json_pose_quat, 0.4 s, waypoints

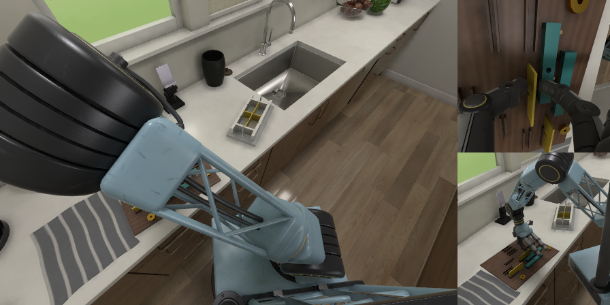R 406 385 967, -24 -13 -96, -83 -48 27, 15, tips 0 -20 176, 30 125 157, 0 18 178, -30 125 157. Camera 11 197 1675, 55 -6 -83, -11 -99 0
{"arm": {"position": [0.406, 0.385, 0.967], "rotation": [0.118, 0.857, -0.496, -0.072], "gripper": 0.015, "thumb": [0.000, -0.020, 0.176], "index": [0.030, 0.125, 0.157], "middle": [0.000, 0.018, 0.178], "ring": [-0.030, 0.125, 0.157]}}

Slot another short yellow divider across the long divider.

{"arm": {"position": [0.406, 0.384, 0.968], "rotation": [0.117, 0.857, -0.496, -0.071], "gripper": 0.007, "thumb": [0.000, -0.015, 0.176], "middle": [0.000, 0.013, 0.178]}}
